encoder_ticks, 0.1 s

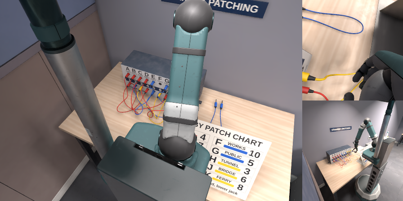R joints -15 26 137 15 130, 406 108 147, 28 55 -79, -33 -72 -61, 14, tips 17 27 106, 17 68 108, 6 44 74. Torso joints 698. Base. Camera -233 -90 963, 56 33 -76, 46 -89 -5
1880,2347,3605,2223,3530,14,17,27,106,17,68,108,6,44,74,698,0,0,2048

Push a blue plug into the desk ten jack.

1886,2348,3605,2223,3524,20,16,20,107,16,74,108,6,44,74,698,0,0,2048
